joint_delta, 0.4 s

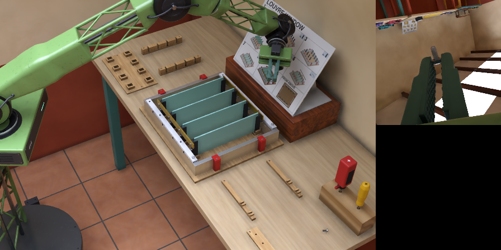R joints -18 63 60 -61 105 -50, 1013 97 327, -18 -95 -25, 98 -19 0, 10. Torso joints 749. Base. Camera 754 -1352 1493, -2 73 -69, 100 1 -1

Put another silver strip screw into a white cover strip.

R495510486483510491490 B500500500
